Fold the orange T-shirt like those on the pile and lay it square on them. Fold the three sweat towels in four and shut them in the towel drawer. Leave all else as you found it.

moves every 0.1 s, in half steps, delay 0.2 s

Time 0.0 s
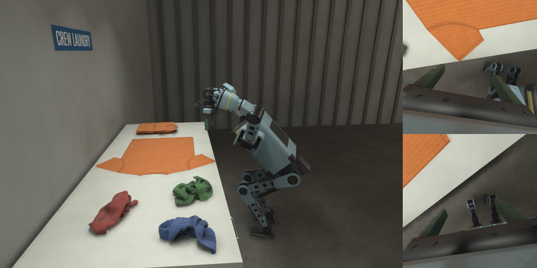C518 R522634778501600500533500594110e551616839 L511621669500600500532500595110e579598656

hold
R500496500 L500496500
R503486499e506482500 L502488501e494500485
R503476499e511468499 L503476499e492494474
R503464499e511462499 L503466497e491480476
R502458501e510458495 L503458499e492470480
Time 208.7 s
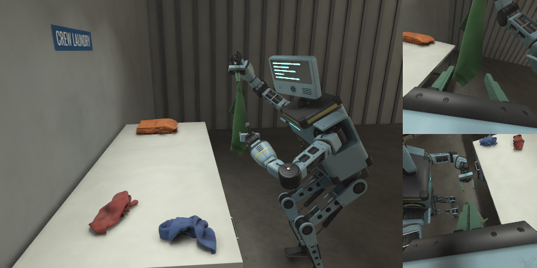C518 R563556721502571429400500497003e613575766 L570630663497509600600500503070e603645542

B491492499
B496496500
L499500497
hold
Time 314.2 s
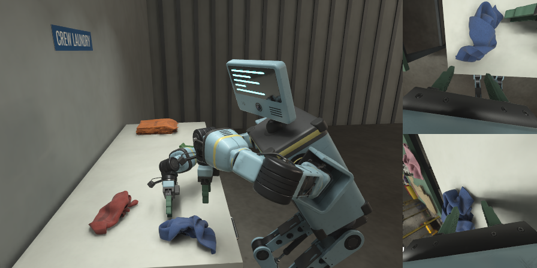C518 R463666495504571430496570571052e506631596 L502627462500600500511500599070e545579399

R519500525 B510512500
R519500525 B510512500
R519500524 B510512500
R519500525 B510512500
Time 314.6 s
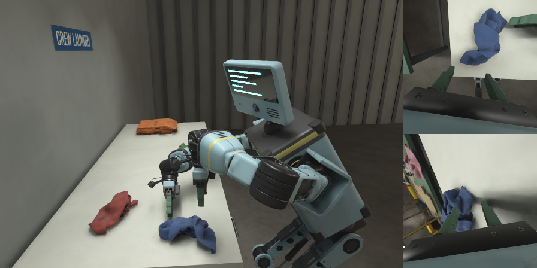C518 R463667495504571429496571570052e503633598 L498627457500600500511500599070e541579394

R519500525 B510512500
R518502523 B510511500
R518500521 B509511500
R516500520 B509510500
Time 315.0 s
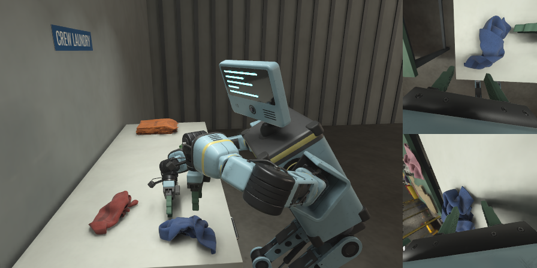C518 R463667495504571429496571570052e501633599 L494627452500600500511500599070e537579388

R515498518e506496521 B508509500
R513500517e506492521 B507508500
R512500515 B505507500
R509500511 B504505500
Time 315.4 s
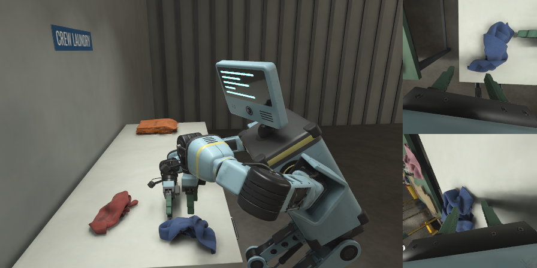C518 R463667494504571429496571570052e500633600 L491627447500600500511500599070e534579384

R508500509 B504504500
R504500508 B503503500
R501500504
hold
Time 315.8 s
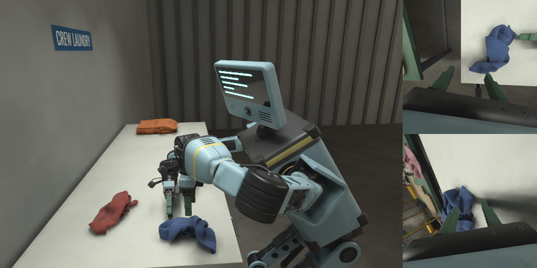C518 R463667495504571429496571570052e499633600 L489627445500600500511500599070e532579382

hold
hold
hold
R498496499505504498497
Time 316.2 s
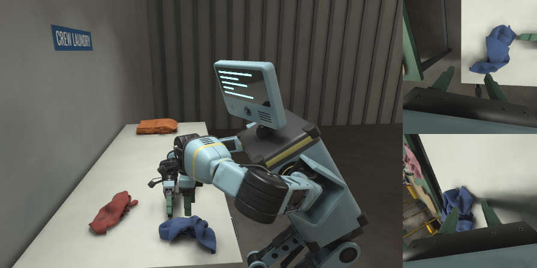C518 R463667495504571429496571570052e499633600 L489627445500600500511500599070e532579382

R498490499510510495500
R498486499517514493500
R498486499522518491500
R497486497522520491500
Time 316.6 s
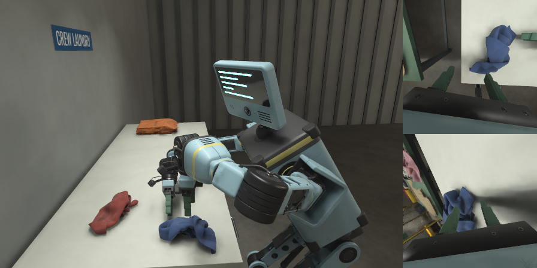C518 R463665495502576435503565576049e497629598 L489627445500600500511500599070e532579382

R498486495522518491500
R498488495522518491500
R498488495522520491497
R498490495522520491500
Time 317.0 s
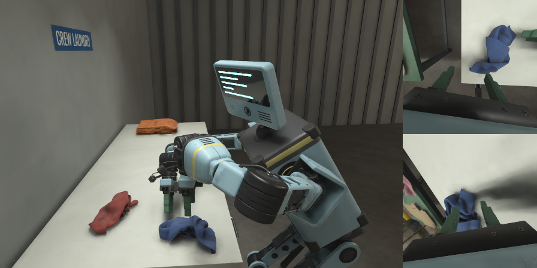C518 R462662494500586448519551584049e494621592 L489627445500600500511500599070e532579382

R498494493522518491500
R498496493522518491500
R498496493522520491500
R498498493522520491500
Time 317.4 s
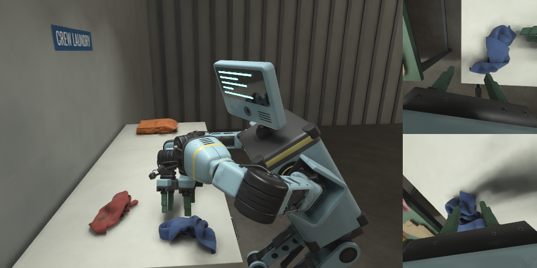C518 R462660492500593464535534587046e491615583 L489627445500600500511500599070e532579382

R499500491522520493497e493472451
R496502488522520497500
R494504485522522499496
R497504484522522499500
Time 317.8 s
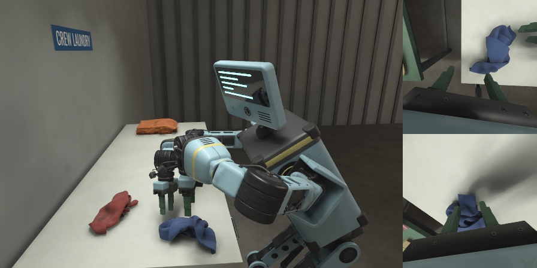C518 R461660490501598480550517585043e490609573 L489627445500600500511500599070e532579382

R497506484522522499500
R498512489520520498500
R499520496517518499500
R500530500
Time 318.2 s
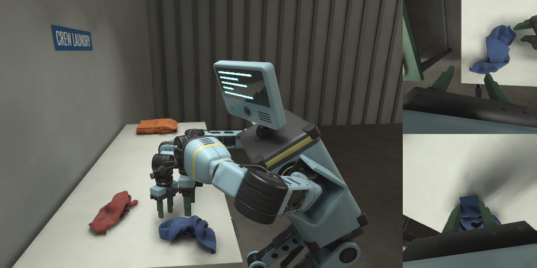C518 R461661487500600496564503577041e490607561 L489627445500600500511500599070e532579382

R500534500502504501500
R500524500
hold
hold
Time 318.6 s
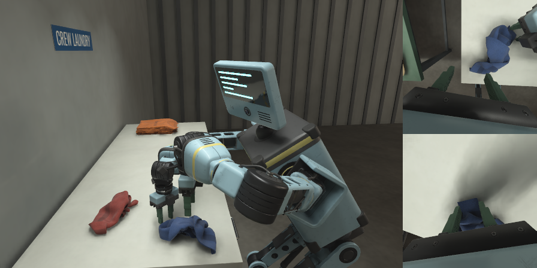C518 R461667487500600500568500573041e490609558 L489627445500600500511500599070e532579382

hold
R499518497500500500497
R499534496500500500497
R499526496
Re501496498
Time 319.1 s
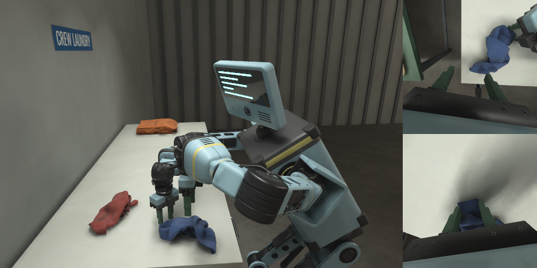C518 R461670487500600500568500574038e490612557 L489627445500600500511500599070e532579382

hold
hold
hold
hold
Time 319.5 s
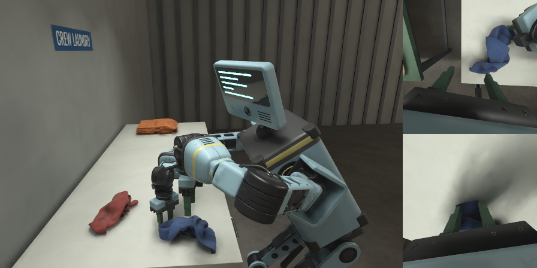C518 R461672486500600500568500574038e490611557 L489627445500600500511500599070e532579382

R500502500
R500504500
R500506500
R500506500
R500506500
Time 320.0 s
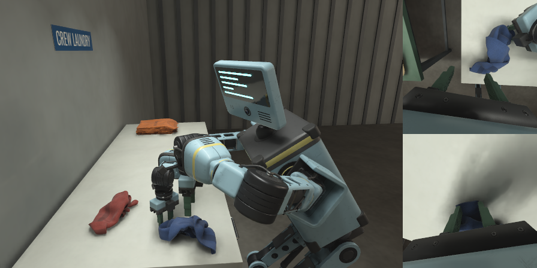C518 R461672486500600500568500574038e490612557 L489627445500600500511500599070e532579382

hold
R500506500500500500497
R501506503
R503506503500498500496
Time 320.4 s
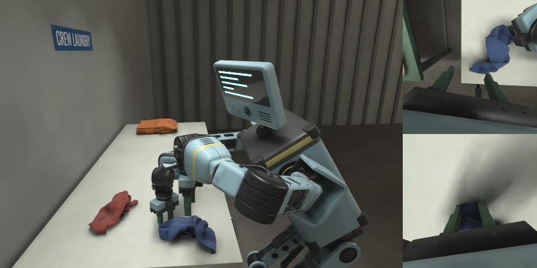C518 R461673486500600500568500573035e490612557 L489627445500600500511500599070e532579382

R503506503
R503508503500500500497
hold
R503506503500500500497
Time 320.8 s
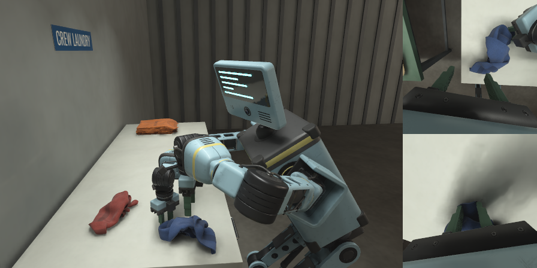C518 R461673487500600500567500574028e490612558 L489627445500600500511500599070e532579382

R502506505
R503508503500500500496
R503508503
R503506503500500500497
